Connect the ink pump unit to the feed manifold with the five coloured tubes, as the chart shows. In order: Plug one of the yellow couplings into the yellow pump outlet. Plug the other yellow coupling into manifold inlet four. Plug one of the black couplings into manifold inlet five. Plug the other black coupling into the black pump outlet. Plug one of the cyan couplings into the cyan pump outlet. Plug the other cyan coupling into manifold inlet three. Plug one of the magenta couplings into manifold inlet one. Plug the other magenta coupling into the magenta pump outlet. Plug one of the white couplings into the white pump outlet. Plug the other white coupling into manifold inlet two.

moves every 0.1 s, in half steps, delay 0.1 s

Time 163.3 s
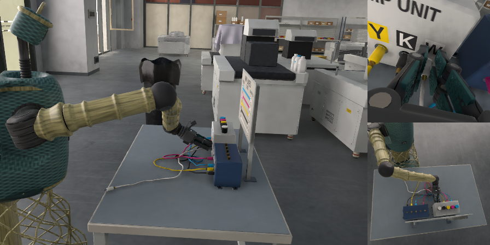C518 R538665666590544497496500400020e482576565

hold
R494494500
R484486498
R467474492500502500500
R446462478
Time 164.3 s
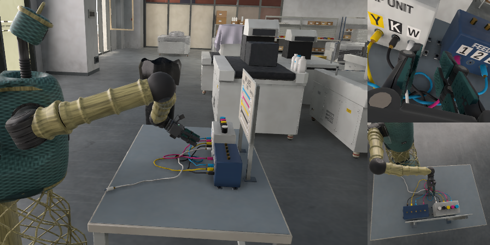C518 R518654653586551496498497400032e480563552

R422492413484490537500
R424496412485488541500
R427500411486484544500
R425504410486482544500
R425508410488482544500
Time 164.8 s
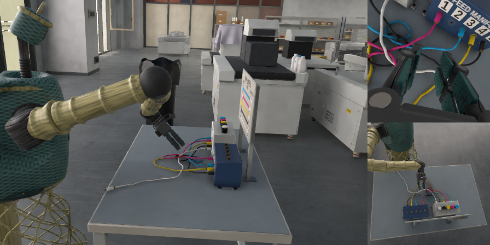C518 R497651630565576498514485402032e477555524

R427510411489480547500
R427514409491478546500e476524382
R428518407492478544500e475534384
R427524409494478545500e471540389
R429532411495480541500e469546394
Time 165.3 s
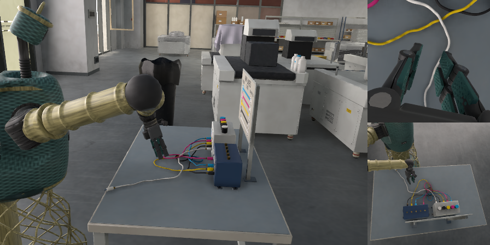C518 R477655605530595499539487409032e470558492

R431540416497482535500e470550403
R439544428500486530500e474550422
R454546446499490521500
R468544465
R482532480499498504500
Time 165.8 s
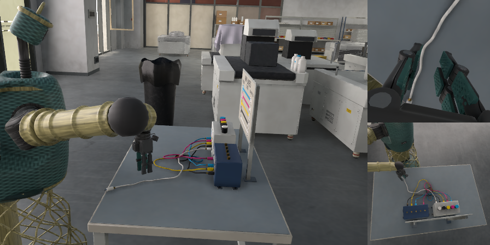C518 R461665584502600500554499416032e463570469

R491518490499500502500
hold
R497502501
R499500502
hold
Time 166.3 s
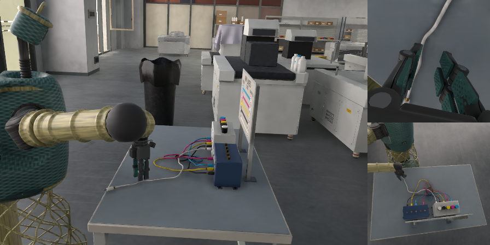C518 R458670581501600500555499416032e463573467

B497500500
B487500500
B472500500
B459500501
B453500501
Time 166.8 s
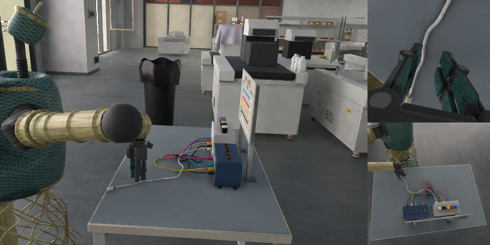C518 R453671579500600499554500416032e456573465

B455500501
B465500501
B480500500
hold
hold
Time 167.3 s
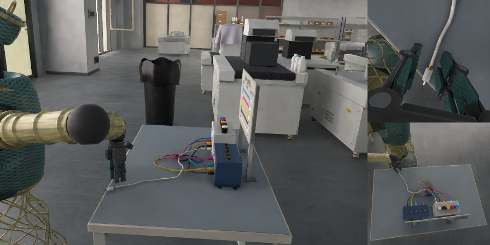C518 R433670573501600500555499416032e438573460

hold
hold
hold
hold
hold
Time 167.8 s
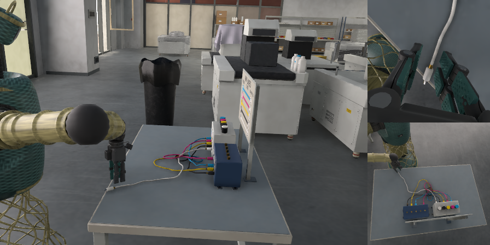C518 R433670573501600500555499416032e438573460

hold
hold
R498502499
R499506497
R498506495
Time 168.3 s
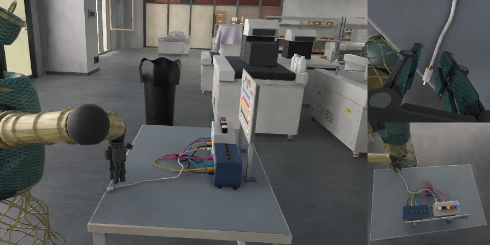C518 R433670573500600500555499416032e438573459

R498506495
R498508495
R498508495
R498508495500502500500
R498508495
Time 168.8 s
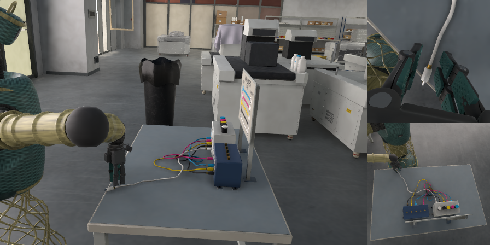C518 R433672572500600500555499416032e437574458

R498508495
R498506495500500500491
R496506494
R495508496
R494508498
